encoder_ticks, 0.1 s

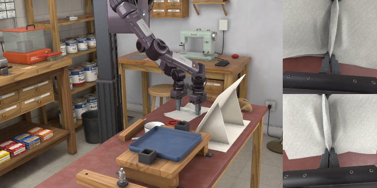R joints 35 6 -64 45 -50 -44 -54, 445 -45 734, 0 0 -100, 46 89 0, 3. L joints -4 3 -39 76 1 -70 12, 323 18 733, 1 -1 -100, -46 -89 0, 4. Torso joints 882. Base. Camera 663 -2003 1476, -26 92 -30, 96 26 -4
2445,2122,1319,2560,1478,1549,1434,3,1998,2088,1599,2912,2055,1254,2180,4,882,0,0,2048

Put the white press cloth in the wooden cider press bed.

2443,2130,1323,2580,1467,1541,1445,4,1995,2090,1599,2926,2055,1242,2180,5,882,0,0,2048
